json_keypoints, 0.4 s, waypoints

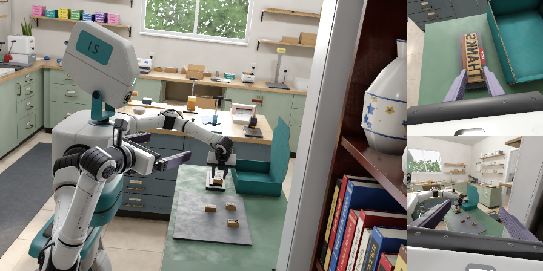R 330 -317 1330, 47 88 -7, 87 -48 -13, 128. L 506 516 928, -2 60 -80, 100 3 0, 44. Base. Camera 449 -1414 1704, -2 96 -29, 99 5 10
{"right": {"points": [273.5, -422.3, 1338.1, 265.8, -281.5, 1339.5, 394.4, -352.1, 1320.0]}, "left": {"points": [507.6, 444.8, 1024.4, 537.8, 517.4, 928.2, 473.9, 515.6, 928.1]}, "base": [0.0, 0.0, 0.000]}

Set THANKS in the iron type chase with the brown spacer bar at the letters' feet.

{"right": {"points": [273.7, -422.2, 1337.9, 266.0, -281.4, 1339.3, 394.6, -352.0, 1319.8]}, "left": {"points": [507.1, 444.6, 1020.3, 533.3, 517.1, 924.2, 477.4, 515.6, 924.1]}}
